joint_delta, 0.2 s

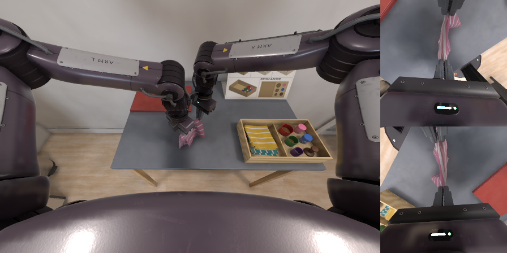R joints 111 15 -118 89 -66 24 27, 500 -43 148, -6 6 -100, 69 72 0, 3. L joints 109 22 -110 112 -69 8 136, 418 33 146, 6 -5 -100, -69 -72 0, 3. Torso joints 725. Base. Head 0 56. Camera 128 1 624, 55 0 -83, 0 -100 0

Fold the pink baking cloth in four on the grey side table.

R506543519557487478582501 L515500500509505516440501 B500500500
